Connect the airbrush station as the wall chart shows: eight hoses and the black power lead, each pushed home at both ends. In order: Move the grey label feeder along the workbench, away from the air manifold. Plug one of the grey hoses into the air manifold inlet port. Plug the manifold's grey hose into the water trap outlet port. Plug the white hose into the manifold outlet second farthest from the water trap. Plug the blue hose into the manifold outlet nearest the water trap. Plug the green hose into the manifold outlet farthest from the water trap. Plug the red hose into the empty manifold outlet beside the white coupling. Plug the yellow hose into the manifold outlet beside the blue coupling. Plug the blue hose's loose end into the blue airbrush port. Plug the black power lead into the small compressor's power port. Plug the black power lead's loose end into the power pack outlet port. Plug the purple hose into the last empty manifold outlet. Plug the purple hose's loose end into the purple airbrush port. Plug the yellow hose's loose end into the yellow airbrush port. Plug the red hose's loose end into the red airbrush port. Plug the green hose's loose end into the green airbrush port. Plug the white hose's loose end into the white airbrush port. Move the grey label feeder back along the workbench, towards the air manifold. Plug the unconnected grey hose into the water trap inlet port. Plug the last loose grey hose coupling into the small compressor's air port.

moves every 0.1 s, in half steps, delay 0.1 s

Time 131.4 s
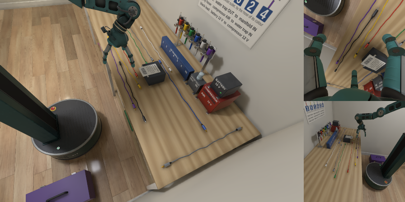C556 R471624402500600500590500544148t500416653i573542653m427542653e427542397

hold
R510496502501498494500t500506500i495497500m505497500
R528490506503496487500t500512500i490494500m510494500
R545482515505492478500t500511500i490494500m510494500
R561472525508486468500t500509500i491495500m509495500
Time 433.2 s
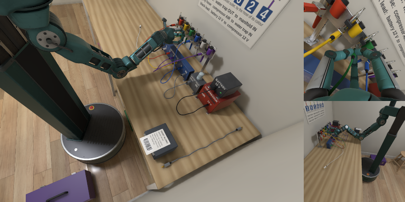C556 R561621464587517547550467420004t500489650i508504650m490506650e469634393

R520502512502506496500
R520502512500508500500
R520500512498506504500
R520498512495502507500
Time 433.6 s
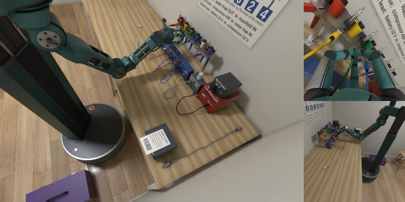C556 R561621464589516543546467417004t500489650i508504650m490506651e468635394

R522498511497498505500
R522498508498494501500
R522500508500492497500
R522502508502494496500
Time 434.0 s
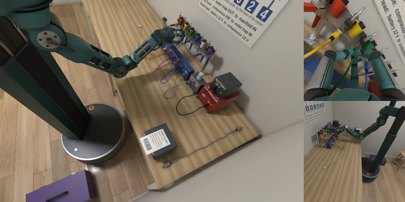C556 R561621464587519545549466419004t500489650i508504650m490506651e469634394

R522502511502500496500
R520500512500506497500
hold
hold
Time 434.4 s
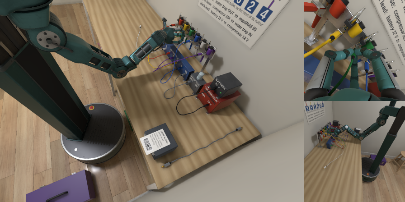C556 R561621464588517544548466419004t500489650i508504650m490506651e469634394

hold
R509500505t500518489i476486482m524486482
R501500502t500501500i499500500m501500500
R497500500t500499500i501500500m499500500
R496500498t500499500
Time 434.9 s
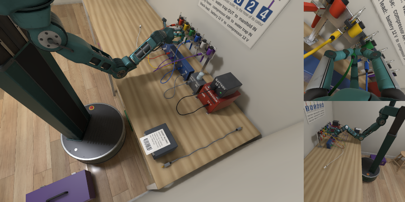C556 R560621464588517544547466419006t500488651i508505651m489506651e468635393

R492498496t500499499i500500499m500500499
R485496494t500498499i501501499m499501499
R473490489t500492500i509505500m493504500
R460480483t500490501i510506501m492505500
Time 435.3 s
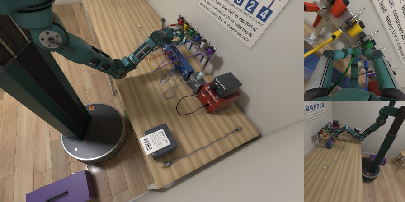C556 R559621463588517544547466419011t500485650i510506650m487508651e467636393

R448462478t500494502i508504502m493504501
R442448480498498501500m497502501
R437450508494490505500m500500501
R432460540488482507500
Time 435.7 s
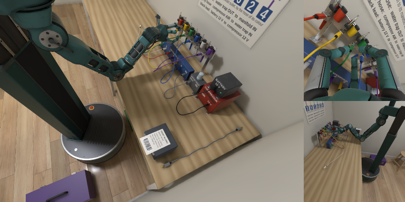C556 R549614459588517545548466419030t500477652i519511652m479512652e463639392

R428484567481474508500
R426510581478470508500
R427528585476468509500
R429536584476466509500
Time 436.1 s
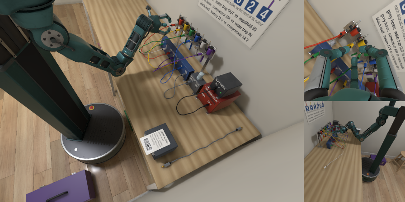C556 R533610471578528556562460433029t500477652i520511652m480512653e464635399

R432540581479464509500
R434544580481466508500
R435550579481466508500
R436554580481466508500
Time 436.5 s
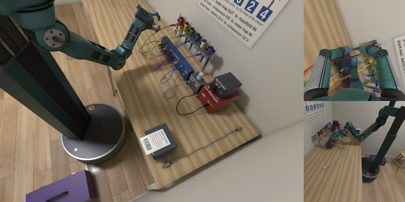C556 R518619489561542567578455457029t500477652i520511652m480512653e462631407

R438556579484466508500
R439560578484468508500
R441564574485468507500
R443566570486470509500
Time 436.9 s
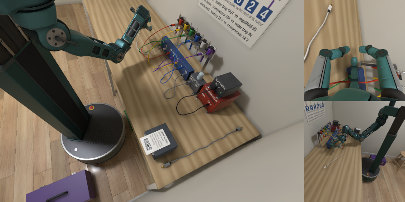C556 R504632506541554574588456483029t500477652i520511652m480512653e461626416

R446566557488472507500
R451564545489476506500
R460560530494482505500
R471554518495488504500
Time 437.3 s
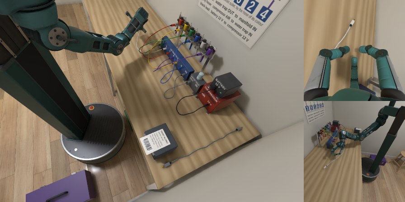C556 R492646518523562575591459505029t500477652i520511652m480512653e460619423

R482548510497494503500
R493536504498498501500
R497520500
hold
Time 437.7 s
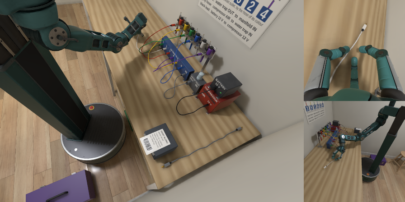C556 R488656521518564574592461511029t500477652i520511652m480512653e459618425

hold
hold
R502508499
R502514499
R500512500
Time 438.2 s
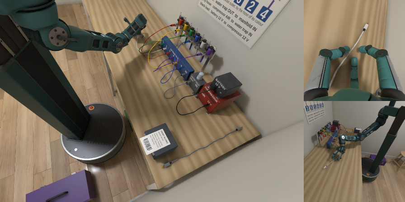C556 R488657521518564574592462511029t500477652i520511652m480512653e459618425

R499508498
R490506488500502500500t500499500
R479506474500506500500
R466504458498508501500
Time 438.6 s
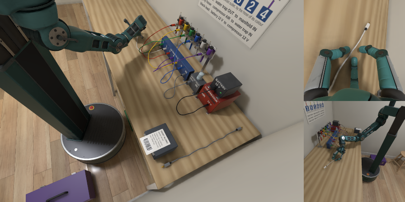C556 R487659520518564575592461511028t500479652i520511652m480511652e458620423

R457504447498510501500t500497501
R455504441500512500500m499501500
R456504440500514500500t500496501
R459504440498514501500t500496502
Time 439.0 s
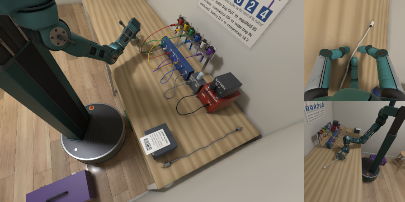C556 R480659510524564573592461504028t500478652i520511652m481511652e450633414

R461504439498512501500
R461504436497512500500t500496502
R464504434499512498500
R468506433498512501500
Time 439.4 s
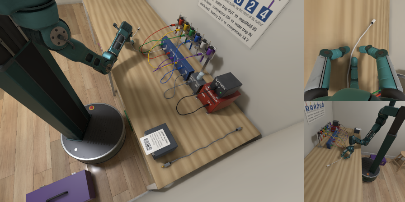C556 R472659498530564571592462495029t500478652i520511652m480512652e442643404

R471506433498514501500
R476506432497514500500
R477506431497512500500t500496501
R479506430498512501500
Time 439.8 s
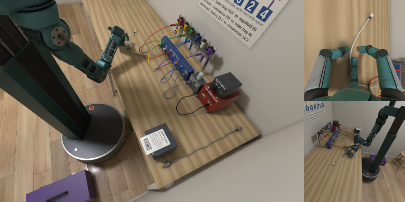C556 R467659484537564568591461487029t500477652i520511652m480512652e435649393

R483504429498514501500
R487504428497514500500
R490506431497512500500
R493506441497510500500
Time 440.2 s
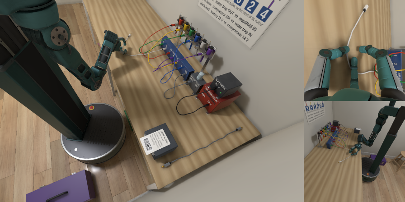C556 R463659470543564564590462478030t500476652i520511652m480512652e429653381

R496504454497508500500
R498502476
R501496494
R501486507
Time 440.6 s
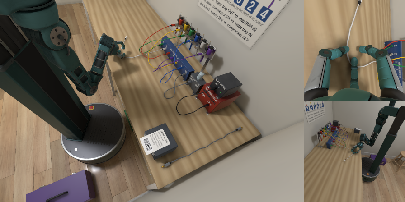C556 R462658461546564562588461474030t500476653i520511652m480512652e426654374

R501476514500500500500t500498501
R500470528500494500500t500502499
R499468547500488500500t500503499
R498474571500484500500
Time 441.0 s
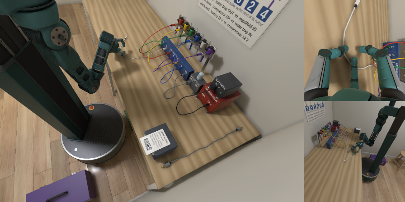C556 R463654464545564562589461475032t500474653i520511652m480512652e429653379

R498484589500482500500
R497492598500482500500
R497500598500482500500
R499506584500482500500
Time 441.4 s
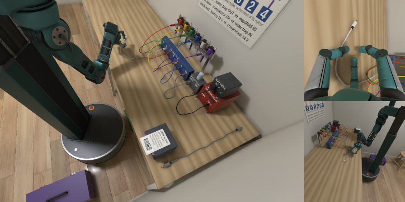C556 R462651481538565567591461486030t500476653i520511652m480512652e435649394

R498510571501484502500
R500510554501488502500
R499510540500490500500
R499506521502494499500
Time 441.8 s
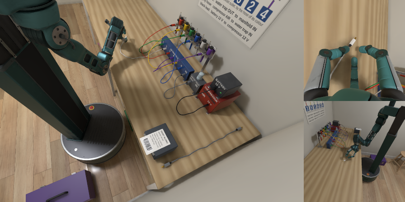C556 R461652497530565570592462496030t500476653i520511652m480512652e438643404

hold
hold
hold
R496500495500498500500
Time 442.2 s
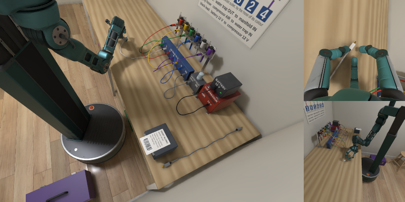C556 R461653500528564571592461499030t500476653i520511652m480512652e439642406

R492500494
R493500495500498500500
hold
hold
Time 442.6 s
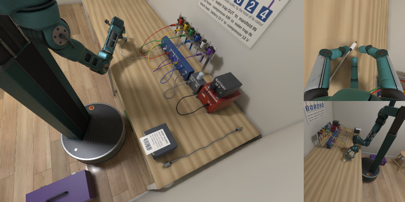C556 R460653499527564572592461500030t500476653i520511652m480512652e438643405

hold
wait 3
R509512514t500501500i499500500m501499500
R516522529t500508497i491495496m509495496
R518526532t500502500i499499500m502499500
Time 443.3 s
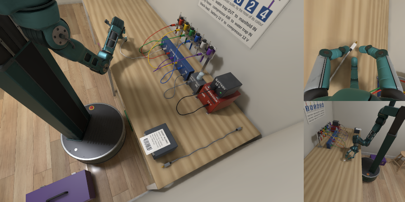C556 R460654500527564572592461500030t500477653i520511652m480512652e438643406

R514522527t500506498i493496497m507496497
R510516518t500512495i485491492m515491492
R506510511t500502500i498499500m502499500
R502508506t500505498i493496497m507496497
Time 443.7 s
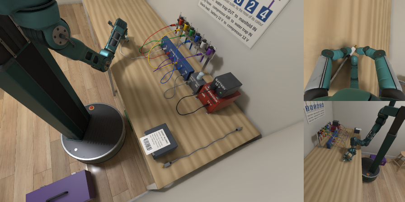C556 R463659506527564572592461500010t500485650i510506648m489506649e440641408

R501510502i497498499
R500508500498500501500t500502500i498499500m503498500
Rt500501501i502501502m501499501
Rt500500501i503502502m500500501
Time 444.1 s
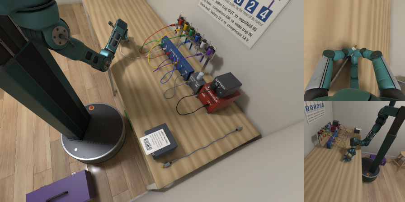C556 R464659506527564572592461500004t500487649i506503647m491505649e440640409

Rt500503499i499499499m504498498
Rt500514492i484491489m518490487
Rt500526482i471483473m531482471
Rt500529478i470483469m536479462
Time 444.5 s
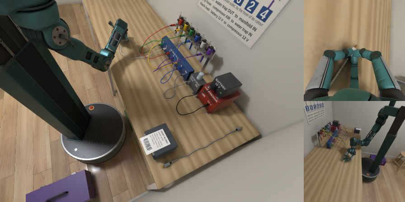C556 R464659506527564572592462500000t500489649i502501645m491505649e440640409

Rt500529478i474485471m536479463
hold
Ri475486472
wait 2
R500504500
R500494500e499488498
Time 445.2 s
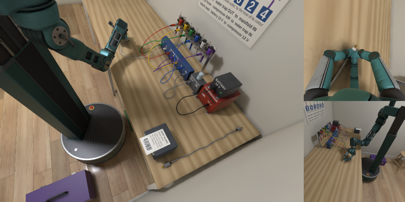C556 R464659506527564572592461500000t500489649i500500644m491505649e440640409

R500478500e499472498
R498458501t500527480i477487475m534480466e499460498
R499446498t500522485i482490482m529483474e501456502
R499446498t500519488i485491486m526485478e501456502
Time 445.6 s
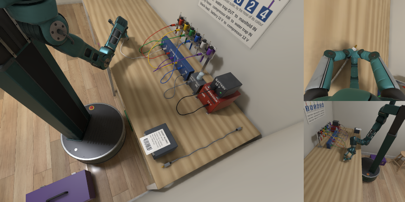C556 R464655506527565571592462500000t500489649i500500644m491505649e440635409

R500454500e500458500
R500460500t500516491i488493490m522487483e500458500
R500460500t500514492i490494492m520488485e499458498
R500458500e499458498
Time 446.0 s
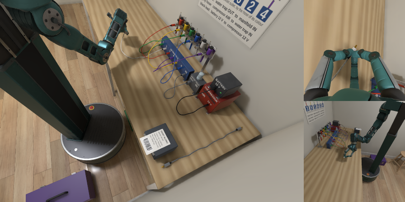C556 R464645506527565571592462500000t500489649i501500645m491505649e440626409

R500458500e499458498
R500458500e500458500
R500460500t500492503i509505507m495503503e499458498
R500464500i507504507e499458496
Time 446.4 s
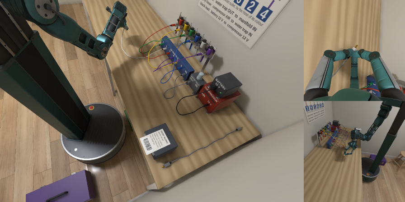C556 R464636506527565571592462500000t500489649i501501645m491505649e440617409

R500474500e498466494
Rt500497502i501500503
R500500500t500498501i498499501
Ri496498500
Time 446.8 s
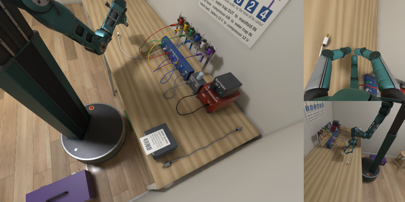C556 R464630506527565571592462500012t500481652i508504652m486508652e440610409

Rt500507497i493496495m508496496
Rt500516493i484491488m518490490
Rt500522489i477487480m526485482
Ri479488482m523487483
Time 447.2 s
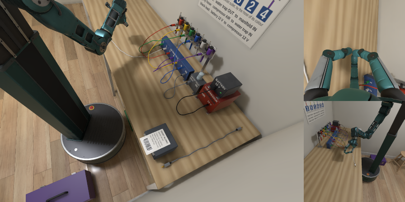C556 R464631506527565571592462500001t500487650i502501649m490505650e440611409

Rt500512493i481489485m519489486
R496496498t500506496i490494491m512493491
R492492496t500494501i507504500m498501499
R487484493t500486503i519511503m487507503
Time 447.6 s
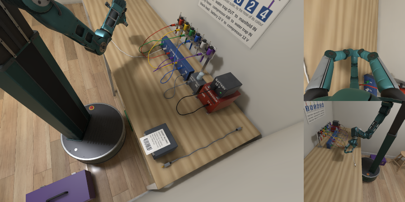C556 R463630506527565571592462500000t500489649i502501649m491505649e440611409

R481478490t500486503i519511504m486508503
R476474489t500491502m489506503
R476474489
R478476489i501501500m499500500
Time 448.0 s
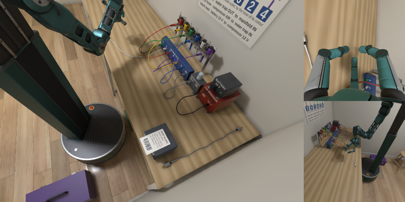C556 R459625504527565571592462500032t500476652i521512652m479512652e438611408

R482480491t500501500
R486486496
R493492498m501500500
hold
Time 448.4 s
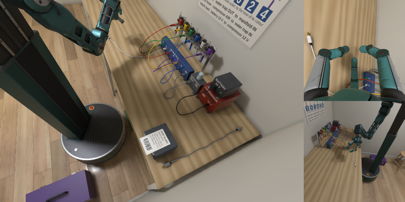C556 R456622503527565571592462500032t500476652i521512652m479512652e437612408

Ri499499500m501499500
R500500500
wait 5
R497482500499496498500
R494470499499490496500
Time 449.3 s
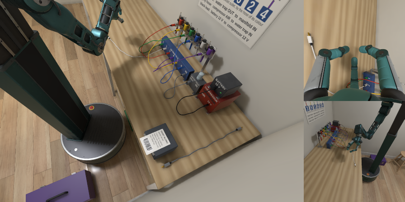C556 R456622503527565571592462500030t500476652i520512652m480512652e437612408

R487484500498476494500
R479516499495460491500
R472544500497448490500
R467560498498440491500
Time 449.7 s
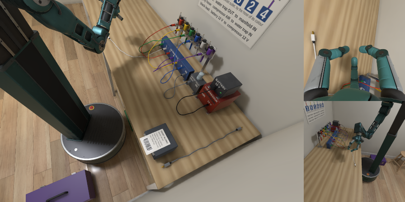C556 R453620503517565574589458516030t500476652i520512652m480512652e438610411

R465568498502434496500
R465568498504434502500
R465570495505440506500
R468566490504448507500
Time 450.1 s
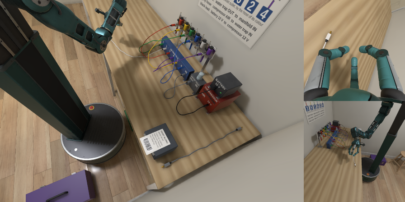C556 R444633502485564575572455553030t500476652i520512652m480512652e441609411

R474562480499460508500
R479556474495474507500
R484546474493484504500
R489534478491490502500
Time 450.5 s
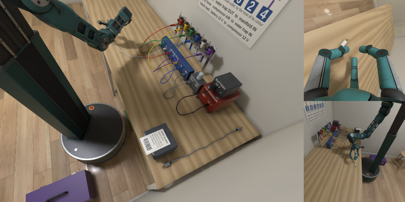C556 R438646498460562567556458572030t500476652i520512652m480512652e443607413

R496518488
hold
hold
hold
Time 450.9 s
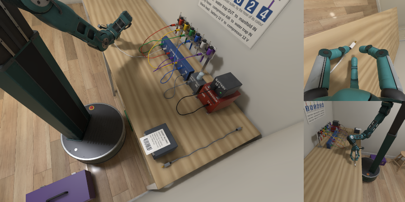C556 R436651495456564563553461576030t500476652i520512652m480512652e443607413

hold
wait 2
R490514516500502500500
R481528531500504500500t500508497i489494495m511494495
R479534535500504500500t500501500i499499500m501499500
